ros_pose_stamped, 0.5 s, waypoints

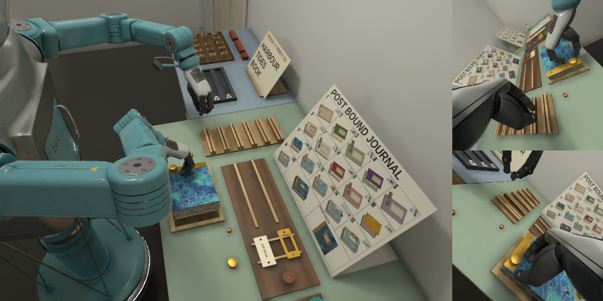R 421 -66 65, -13 -3 -99, 99 5 -13, 30, tips 15 24 124, 17 72 125, 4 67 124. L 538 115 127, 0 0 -100, -47 88 0, 5, tips 15 -37 124, 21 -57 126, 4 -57 125. Base. Camera 425 -647 781, 17 65 -74, 97 -25 1
right_pose: {position: {x: 0.4210, y: -0.0656, z: 0.0652}, orientation: {x: -0.687, y: -0.723, z: 0.057, w: 0.038}}
right_gripper: {position: 0.0303}
right_thumb: {thumb_x: 0.0154, thumb_y: 0.0241, thumb_z: 0.1243}
right_index: {index_x: 0.0170, index_y: 0.0716, index_z: 0.1254}
right_middle: {middle_x: 0.0040, middle_y: 0.0672, middle_z: 0.1240}
left_pose: {position: {x: 0.5378, y: 0.1152, z: 0.1270}, orientation: {x: -0.241, y: 0.971, z: 0.001, w: 0.001}}
left_gripper: {position: 0.0047}
left_thumb: {thumb_x: 0.0151, thumb_y: -0.0369, thumb_z: 0.1241}
left_index: {index_x: 0.0214, index_y: -0.0567, index_z: 0.1257}
left_middle: {middle_x: 0.0043, middle_y: -0.0567, middle_z: 0.1252}
base: {forward: 0.0000, left: 0.0000, turn_left: 0.000}

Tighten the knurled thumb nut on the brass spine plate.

right_pose: {position: {x: 0.4181, y: -0.0573, z: 0.0623}, orientation: {x: -0.233, y: -0.970, z: 0.069, w: 0.018}}
right_gripper: {position: 0.0305}
right_thumb: {thumb_x: 0.0156, thumb_y: 0.0241, thumb_z: 0.1243}
right_index: {index_x: 0.0217, index_y: 0.0693, index_z: 0.1255}
right_middle: {middle_x: 0.0041, middle_y: 0.0711, middle_z: 0.1259}
left_pose: {position: {x: 0.5384, y: 0.1168, z: 0.1270}, orientation: {x: -0.241, y: 0.971, z: 0.000, w: 0.001}}
left_gripper: {position: 0.0043}
left_thumb: {thumb_x: 0.0153, thumb_y: -0.0370, thumb_z: 0.1244}
left_index: {index_x: 0.0213, index_y: -0.0566, index_z: 0.1252}
left_middle: {middle_x: 0.0043, middle_y: -0.0567, middle_z: 0.1250}
base: {forward: 0.0000, left: 0.0005, turn_left: 0.002}
